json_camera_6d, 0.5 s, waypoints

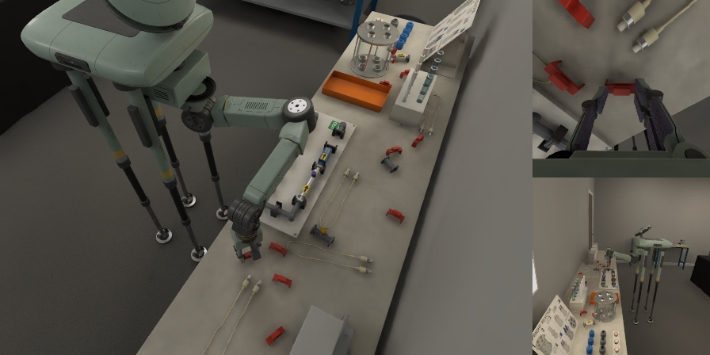R -57 240 1097, 1 59 81, -92 32 -22, 44. Base. Camera 1080, -1 -59 -81
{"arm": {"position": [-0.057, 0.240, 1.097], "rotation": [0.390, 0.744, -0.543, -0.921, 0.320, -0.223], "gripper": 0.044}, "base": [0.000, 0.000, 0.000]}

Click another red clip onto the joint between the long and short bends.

{"arm": {"position": [-0.056, 0.242, 1.099], "rotation": [0.389, 0.745, -0.542, -0.921, 0.319, -0.222], "gripper": 0.000}, "base": [0.000, 0.000, 0.000]}
